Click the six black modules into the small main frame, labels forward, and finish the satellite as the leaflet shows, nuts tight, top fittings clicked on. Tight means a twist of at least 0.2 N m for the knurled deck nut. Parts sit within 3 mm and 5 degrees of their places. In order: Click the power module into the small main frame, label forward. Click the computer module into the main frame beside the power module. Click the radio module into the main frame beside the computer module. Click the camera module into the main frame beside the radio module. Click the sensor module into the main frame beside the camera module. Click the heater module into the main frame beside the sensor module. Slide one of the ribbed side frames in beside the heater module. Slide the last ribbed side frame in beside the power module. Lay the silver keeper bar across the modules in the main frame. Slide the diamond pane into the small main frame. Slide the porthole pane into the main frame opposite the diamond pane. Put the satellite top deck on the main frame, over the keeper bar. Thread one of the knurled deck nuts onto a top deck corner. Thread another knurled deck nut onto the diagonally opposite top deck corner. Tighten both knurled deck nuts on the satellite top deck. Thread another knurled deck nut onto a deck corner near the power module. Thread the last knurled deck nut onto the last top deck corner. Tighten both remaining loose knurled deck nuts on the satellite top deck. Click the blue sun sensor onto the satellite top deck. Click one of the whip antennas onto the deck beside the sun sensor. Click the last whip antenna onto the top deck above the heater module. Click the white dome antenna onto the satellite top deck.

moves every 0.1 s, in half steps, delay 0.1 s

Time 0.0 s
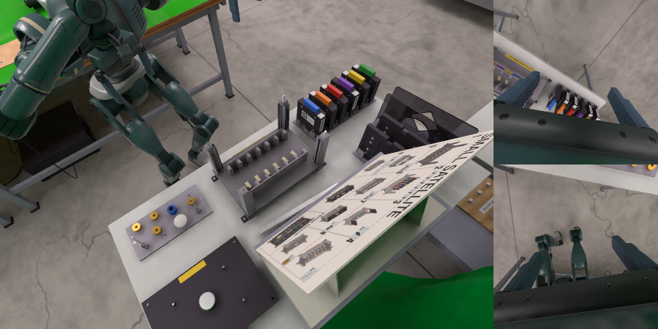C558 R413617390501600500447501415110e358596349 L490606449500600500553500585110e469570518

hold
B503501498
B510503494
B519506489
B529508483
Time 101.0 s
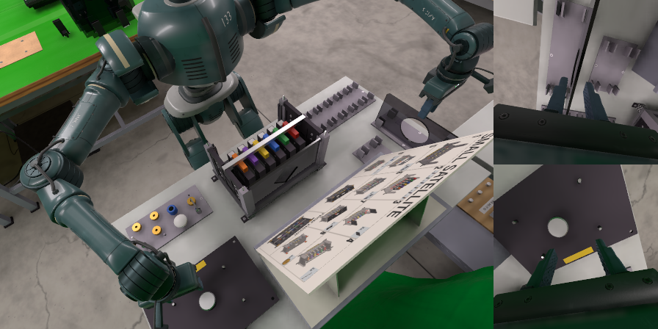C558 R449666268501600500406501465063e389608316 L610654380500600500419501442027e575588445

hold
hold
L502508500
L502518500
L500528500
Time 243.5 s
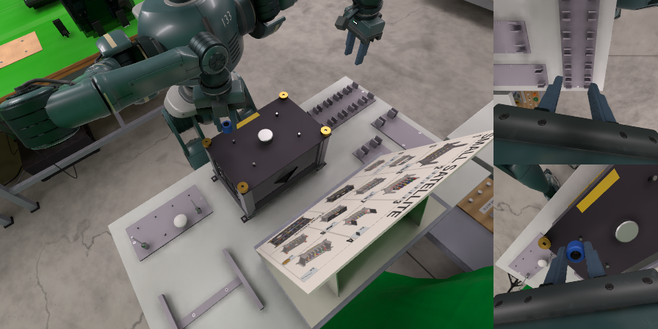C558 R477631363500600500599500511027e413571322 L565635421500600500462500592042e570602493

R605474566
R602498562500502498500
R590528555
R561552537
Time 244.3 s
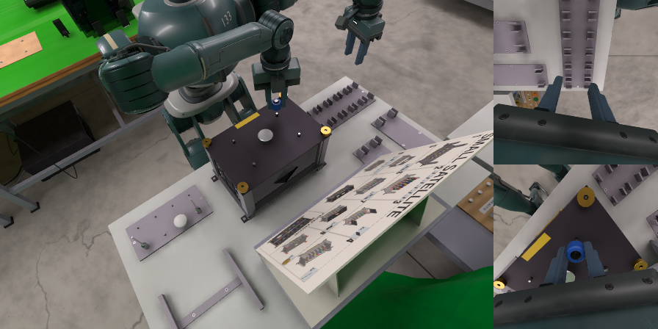C558 R506638383500600501600500510027e448571335 L565635421500600500462500592042e570602493

R500510500
hold
R500502500
hold
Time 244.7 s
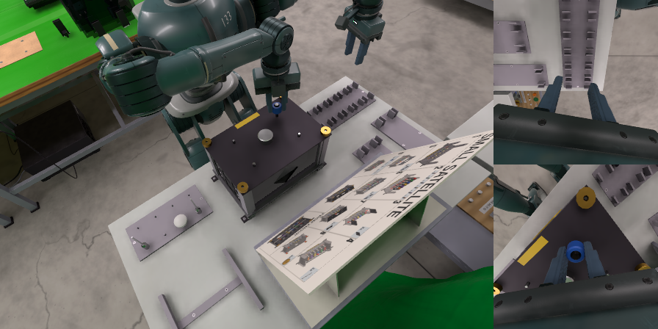C558 R506640383500600501600500510027e449572335 L565635421500600500462500592042e570602493

hold
R500508500
R500516500
R500520500
R500520500
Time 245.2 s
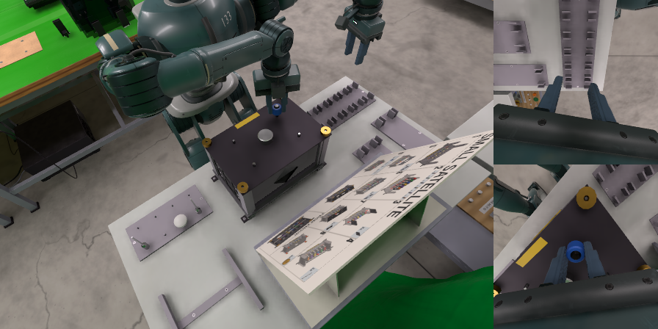C558 R506643383500600501600500510027e449573335 L565635421500600500462500592042e570602493

R500520500
R500520500
R500512500
R500508500
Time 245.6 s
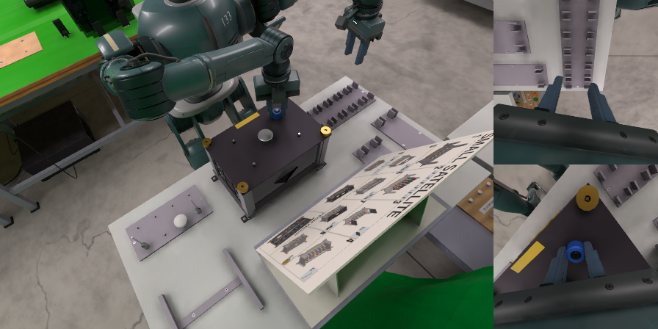C558 R506646383500600501600500510027e450574335 L565635421500600500462500592042e570602493

hold
hold
R500502500
R500498500
R500496500
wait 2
R500496500500500500515
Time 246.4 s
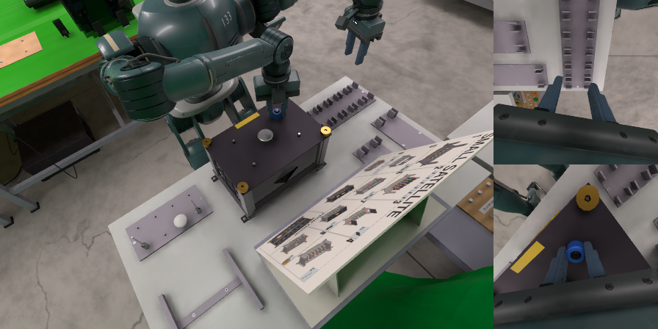C558 R506646383500600501600500510027e450574335 L565635421500600500462500592042e570602493

R500496500500500500510
hold
hold
R500494500
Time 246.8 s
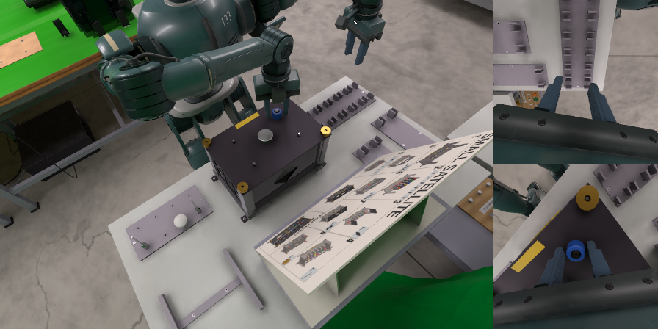C558 R506645383500600501600500510037e450574335 L565635421500600500462500592042e570602493

R500482500
R500460500
R498436498
R483422487
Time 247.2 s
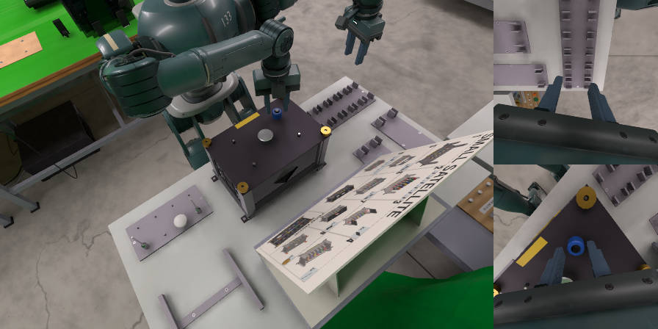C558 R506637382500600501600500510037e448571335 L565635421500600500462500592042e570602493

R458428467
R436454445
R421494434e407498459
R411522427
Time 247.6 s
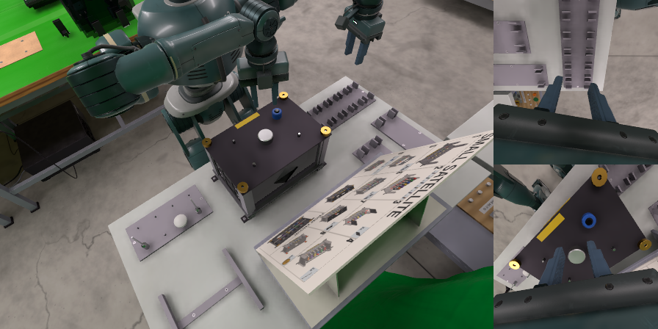C558 R497627374501600500600499510037e437567331 L565635421500600500462500592042e570602493

R409532425
R410534423
R408534423
R407534425
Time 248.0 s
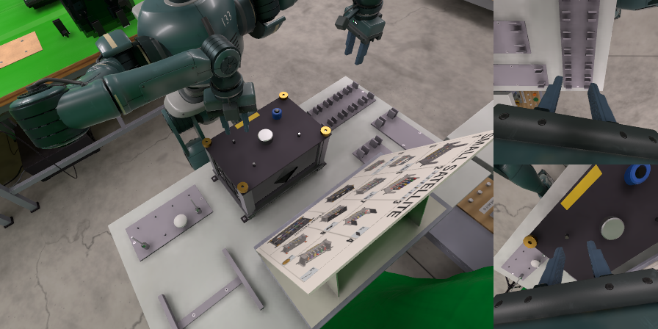C558 R478634357501600500600499510037e414572322 L565635421500600500462500592042e570602493

R407534425
R411542427
R413552429
R423568436e406550519
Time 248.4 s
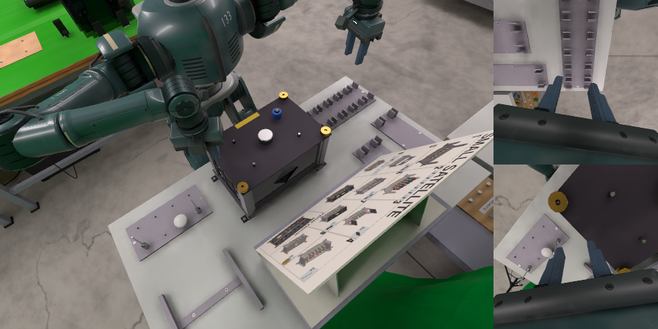C558 R459642341501600500600499510037e389583320 L565635421500600500462500592042e570602493

R434584443
R447598456
R462608469
R477604480
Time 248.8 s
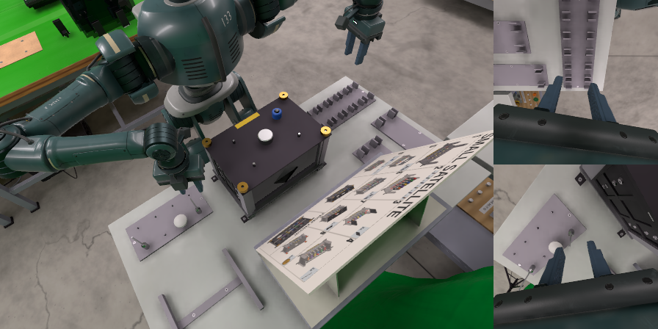C558 R446664329501600500600499510037e371597324 L565635421500600500462500592042e570602493

R489584491
R494560496
R498538498
R500522500
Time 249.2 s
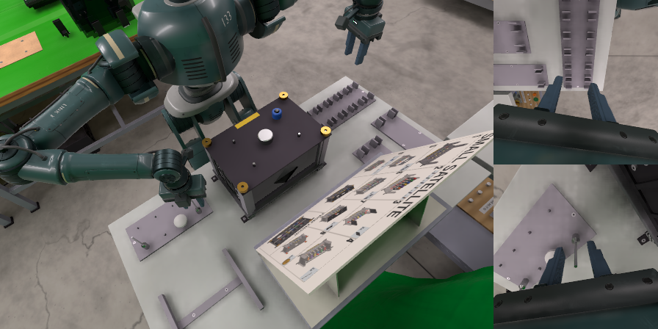C558 R444677327501600500600499510037e371602323 L565635421500600500462500592042e570602493

R502512500
R502506500
hold
hold
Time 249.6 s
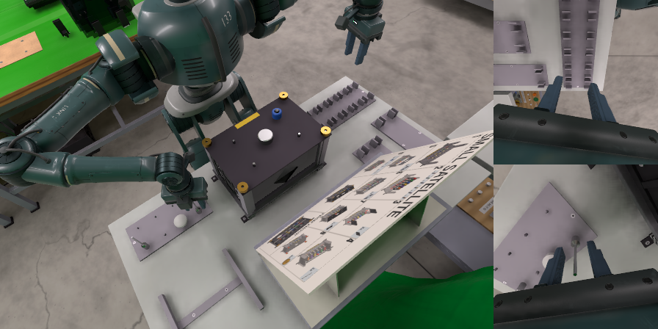C558 R444679328501600500600499510037e372603323 L565635421500600500462500592042e570602493

hold
R500512500e500496498
R500526500500500498500
R500532500
R498528502
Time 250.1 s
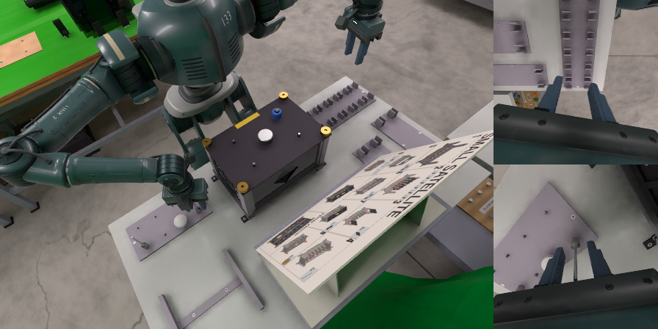C558 R444683328501600500600499510037e373603322 L565635421500600500462500592042e570602493

R500518500
R500506500
hold
hold
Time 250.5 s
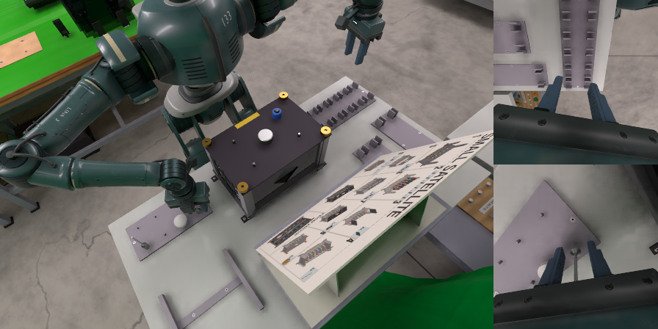C558 R444686328502600500600498510037e373604322 L565635421500600500462500592042e570602493

R500500500500500500463
hold
hold
hold
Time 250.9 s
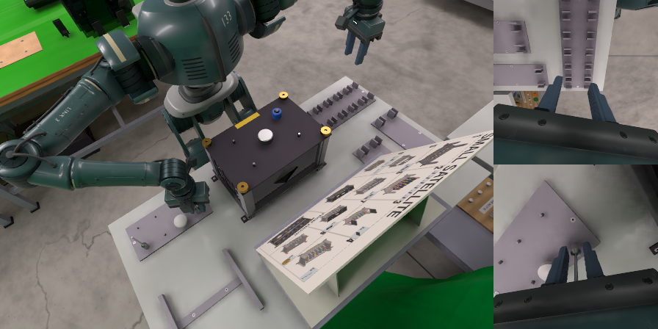C558 R444686328502600500600498510016e373604322 L565635421500600500462500592042e570602493

hold
hold
R500498500
R500488500
R500472500
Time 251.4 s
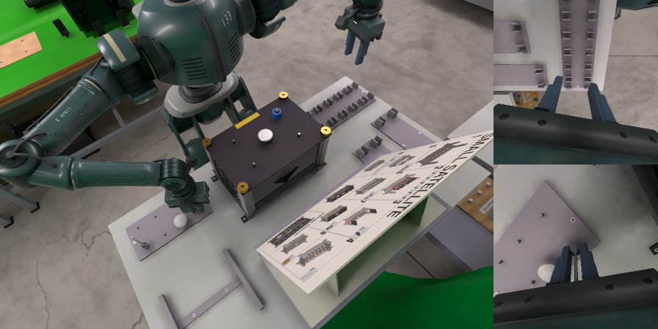C558 R444685328502600500600498510015e373604322 L565635421500600500462500592042e570602493

R500446500
R504420500
R514398505e500464504
R523386510e512454499
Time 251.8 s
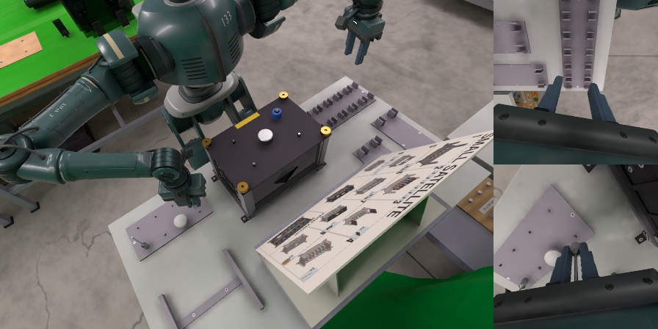C558 R445669328502600500600498510015e370599324 L565635421500600500462500592042e570602493

R541384517
R556394524
R574408532
R588422537
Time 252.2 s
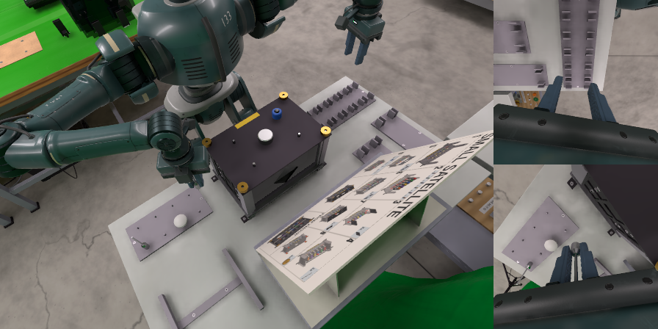C558 R456647333501600499600499510015e381588321 L565635421500600500462500592042e570602493

R599438542e615442487
R607450544500500500500e621444495
R609458546
R609460546
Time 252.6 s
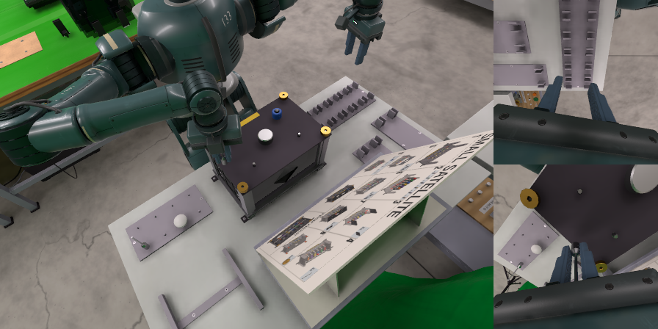C558 R478635343500600500600500510015e406577319 L565635421500600500462500592042e570602493

R609462546
R609462546
R611462546
R609466546
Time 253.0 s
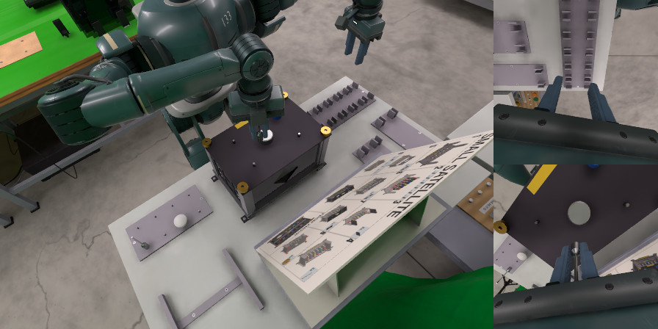C558 R498628353500600500600500510015e425573323 L565635421500600500462500592042e570602493

R603492544
R591522539
R562550525
R531560510
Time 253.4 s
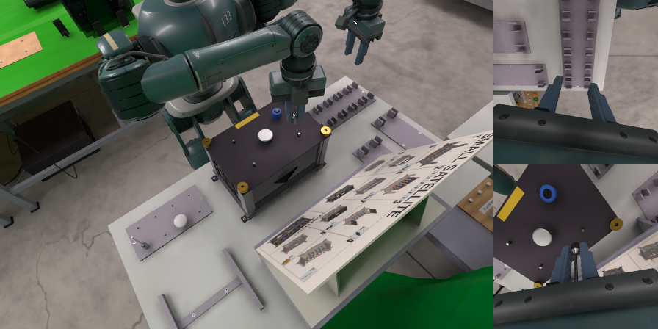C558 R519630363500600500600500510015e449574334 L565635421500600500462500592042e570602493

R510550501
R502534498
R500518500
R498510500
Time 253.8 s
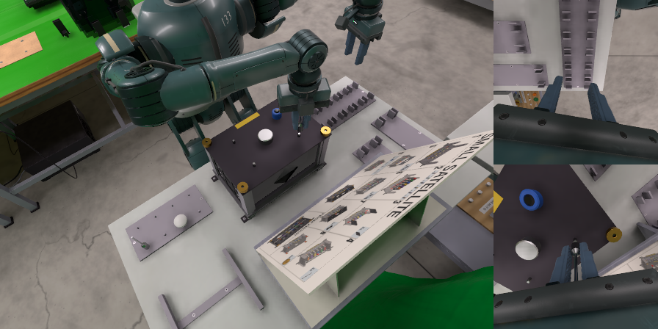C558 R521638363501600500600499510015e451577334 L565635421500600500462500592042e570602493

hold
hold
hold
R500508500
R500516500
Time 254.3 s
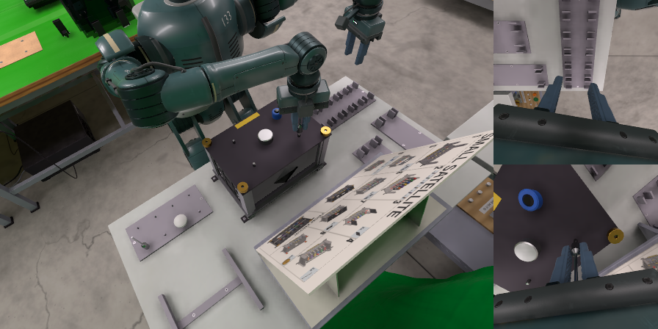C558 R521638363501600500600499510015e451578334 L565635421500600500462500592042e570602493

R500520500
R500520500e502502500
R500520500
R500518500
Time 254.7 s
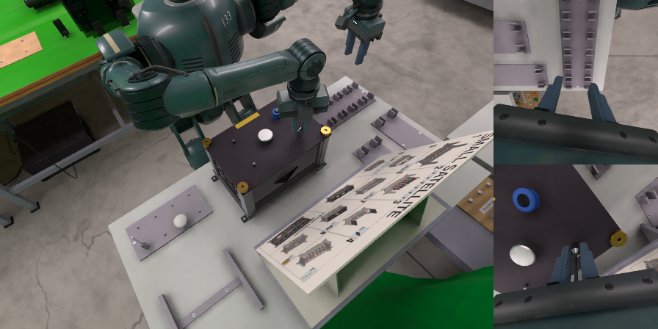C558 R521643363501600500600499510015e451579333 L565635421500600500462500592042e570602493

R500514500
hold
hold
R500502500
R500498500
